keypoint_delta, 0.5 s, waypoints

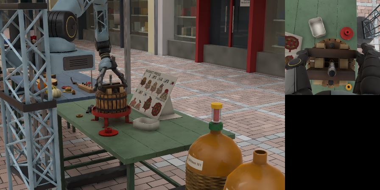R -184 470 2278, 25 86 -44, -87 0 -50, 137, tips 0 -82 177, 30 96 176, 0 78 180, -30 108 170. Camera 707, 0 23 97, 100 1 0

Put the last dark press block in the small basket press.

R500501500504500503496501498t500498500i500500500m500501500r500500501
